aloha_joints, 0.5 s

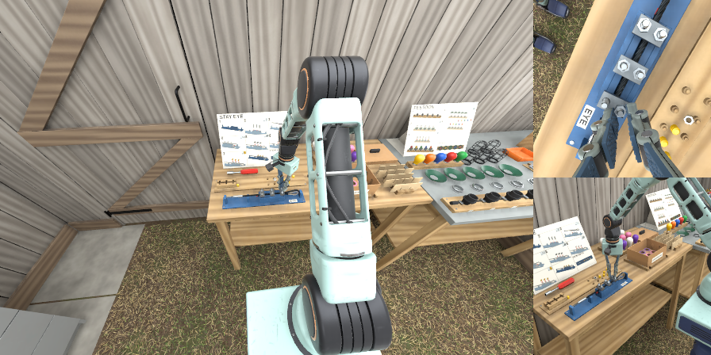R joints 2 41 1 100 0 38 47, 540 -15 81, 1 0 -100, 75 66 1, 14. Torso joints 439. Base. Camera 0 126 725, 68 -8 -73, -12 -99 0
[0.040, 0.717, 0.011, 1.749, -0.006, 0.666, 0.823, 0.10, 0.439, 0.000, 0.000, 0.000]

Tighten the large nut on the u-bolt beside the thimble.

[0.102, 0.723, 0.102, 1.741, -0.111, 0.674, 0.593, 0.21, 0.438, 0.000, 0.000, 0.000]
